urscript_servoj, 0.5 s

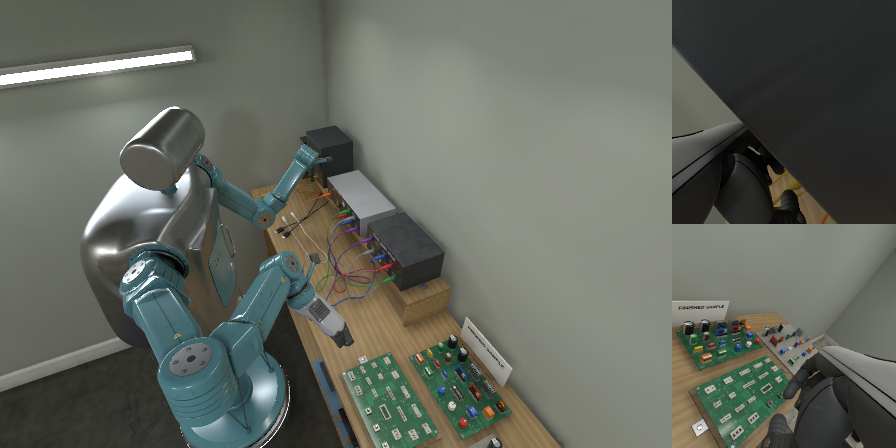R joints 121 63 -116 137 59 -94 132, 436 -300 1022, 17 12 -98, 58 -82 0, 11, tips 17 28 106, 18 66 108, 7 43 74. L joints 35 12 22 104 -46 -109 57, 433 542 958, 11 17 -98, 26 -95 -14, 12, tips 17 -29 107, 17 -67 107, 7 -44 70. Torso joints 306. Base. Camera 397 -780 1743, 8 78 -62, 99 -14 -4
servoj([2.1185, 1.0987, -2.0185, 2.3972, 1.0231, -1.6475, 2.3122]) # right
rq_move(225) # right
set_thumb([0.017, 0.028, 0.106]) # right
set_index([0.018, 0.066, 0.108]) # right
set_middle([0.007, 0.043, 0.074]) # right
servoj([0.6133, 0.2035, 0.3802, 1.8208, -0.8064, -1.8939, 1.0010]) # left
rq_move(224) # left
set_thumb([0.017, -0.029, 0.107]) # left
set_index([0.017, -0.067, 0.107]) # left
set_middle([0.007, -0.044, 0.070]) # left
set_torso([0.306])
set_base([0.000, 0.000, 0.0000])

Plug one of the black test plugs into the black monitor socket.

rq_move(224) # right
set_middle([0.007, 0.043, 0.073]) # right
servoj([0.3654, 0.1865, 0.5210, 2.2504, -0.3581, -1.8450, 0.6082]) # left
rq_move(215) # left
set_thumb([0.017, -0.026, 0.107]) # left
set_index([0.016, -0.068, 0.108]) # left
set_middle([0.007, -0.043, 0.074]) # left
